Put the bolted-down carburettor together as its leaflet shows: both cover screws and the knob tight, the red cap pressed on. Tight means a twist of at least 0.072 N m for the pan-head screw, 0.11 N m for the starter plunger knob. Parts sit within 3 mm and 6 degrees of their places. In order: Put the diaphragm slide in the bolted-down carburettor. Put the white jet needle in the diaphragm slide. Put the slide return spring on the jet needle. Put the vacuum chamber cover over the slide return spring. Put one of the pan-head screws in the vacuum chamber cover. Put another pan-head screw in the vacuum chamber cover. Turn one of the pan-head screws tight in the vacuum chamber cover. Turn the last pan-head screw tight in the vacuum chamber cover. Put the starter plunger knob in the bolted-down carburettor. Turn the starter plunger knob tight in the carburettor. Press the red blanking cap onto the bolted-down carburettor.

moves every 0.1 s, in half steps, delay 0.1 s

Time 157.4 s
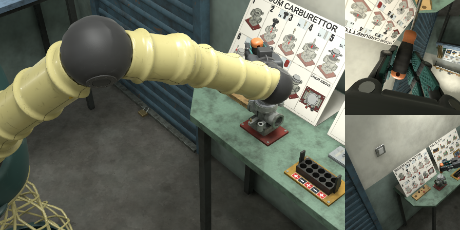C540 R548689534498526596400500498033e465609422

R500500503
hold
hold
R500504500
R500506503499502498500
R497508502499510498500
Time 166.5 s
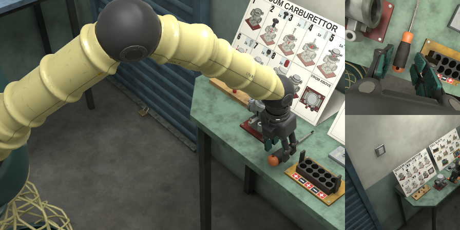C540 R564746503514598513568500427049e475614448

R498458501483500518500
R498470501486500515500
R499480498488500511500
R500490500
R500496503
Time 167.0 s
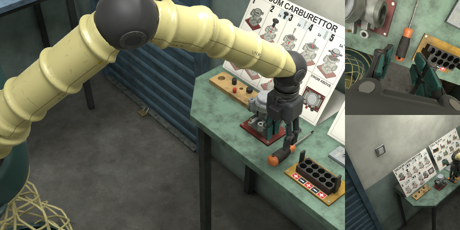C540 R564736502501600501568500427049e474612455

hold
hold
R500480503501498502500
R498458511501496502500
R492438533500494500500
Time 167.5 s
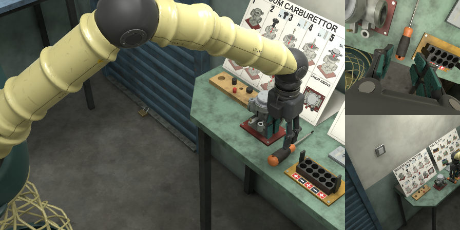C540 R564734503499600500569500427049e474612455

R487430557500492500494
R484440579500490500500e484482532
R481456592500488500494e489490543
R479474598500488500500e494496552
R478484604500486500496e497502557
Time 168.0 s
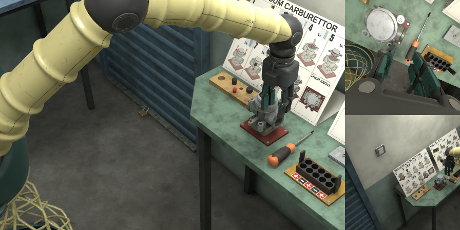C540 R560719519500600500574500433039e470607462

R477496602500486500500e501508559
R478506601500486500500e504514559
R478516601500486500500
R479526598500486500500
R479538596503486500500
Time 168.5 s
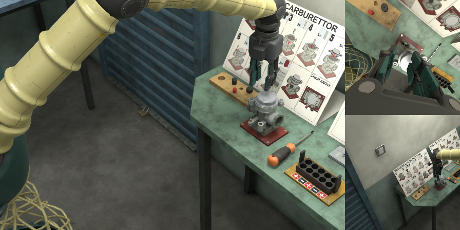C540 R555718546500600499582500443035e470610479

R481550589503488500500
R483564575502488499500
R485576564500490500500
R488576544500492500500
R494568525502494499500
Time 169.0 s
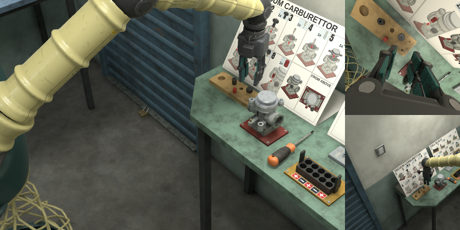C540 R550733569499600499588500453035e474620495

R497548510502496499500
R498528501
R500512500
hold
hold
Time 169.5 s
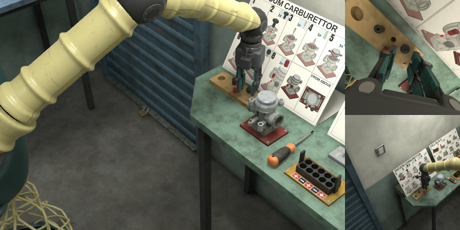C540 R549745572499600500590500456035e477626499

hold
hold
R499510498500498500500
R499520498
R500520500
R500514500
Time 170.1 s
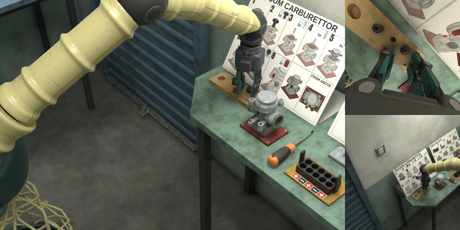C540 R549748572499600500590500457035e477627499

hold
hold
R498498501502500499466
hold
hold
